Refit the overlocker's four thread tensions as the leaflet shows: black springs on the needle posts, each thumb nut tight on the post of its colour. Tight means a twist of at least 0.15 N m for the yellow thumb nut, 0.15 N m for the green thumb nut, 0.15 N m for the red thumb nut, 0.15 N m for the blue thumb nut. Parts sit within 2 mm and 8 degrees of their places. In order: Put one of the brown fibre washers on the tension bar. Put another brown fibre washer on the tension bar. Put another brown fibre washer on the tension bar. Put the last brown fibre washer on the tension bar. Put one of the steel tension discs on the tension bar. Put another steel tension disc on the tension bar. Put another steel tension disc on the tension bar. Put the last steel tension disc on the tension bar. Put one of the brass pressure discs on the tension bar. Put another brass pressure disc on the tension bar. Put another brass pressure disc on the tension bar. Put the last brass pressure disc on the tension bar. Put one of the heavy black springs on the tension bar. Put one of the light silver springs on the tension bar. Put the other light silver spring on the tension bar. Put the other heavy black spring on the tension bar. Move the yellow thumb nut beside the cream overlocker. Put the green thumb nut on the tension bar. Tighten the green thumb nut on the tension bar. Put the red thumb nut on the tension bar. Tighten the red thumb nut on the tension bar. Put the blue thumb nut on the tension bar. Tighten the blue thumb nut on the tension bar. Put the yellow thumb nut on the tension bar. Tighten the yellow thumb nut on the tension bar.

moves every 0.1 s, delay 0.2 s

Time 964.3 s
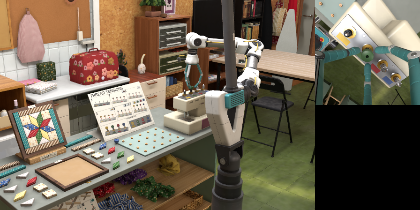C518 R556655843500600500544500590037t500475699i522512699m479513699e646596835

R481499510500479501500
R478505512499476501500
R478508513500475501500e481503506
R479510513500475501500e482504506
R479512512500475502500e482505506
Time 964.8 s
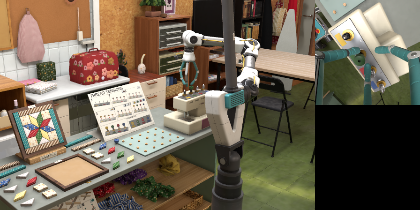C518 R550654847500600499521501598037t500475699i522512699m479513699e641596837

R479513512500475502500e484507506
R479514512500475502500
R480514512500475502500
R481514511500475502500
R481515511500475502500
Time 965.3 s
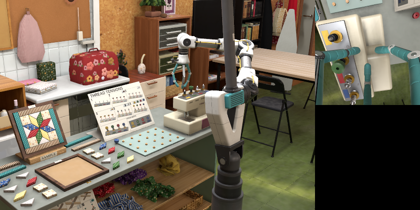C518 R541660853498600498485502599037t500475699i522512699m479513699e633597839

R481515511501475502500
R481515511501475502500
R481516511501475502500
R481516510501475502500e482508504
R481516510501476502500
